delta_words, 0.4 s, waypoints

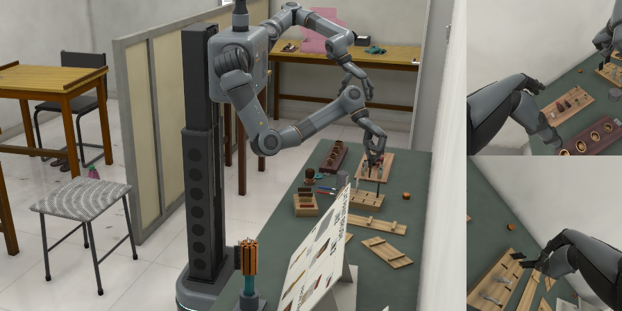R 473 714 1634, -19 91 -37, 89 0 -45, 0, tips 24 40 123, 24 55 122, 6 44 75, -13 40 67. L 482 600 1995, -7 99 -14, -89 0 45, 96, tips 17 13 122, 29 -106 123, 6 -107 125, -18 -107 121. Base. Camera 885, -1 39 92, 100 1 0

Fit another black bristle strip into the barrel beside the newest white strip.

R left 88 up 34 near 129 cw 11 tipright 1t501507498i500495498m500500500r500500500 L right 0 B500500500
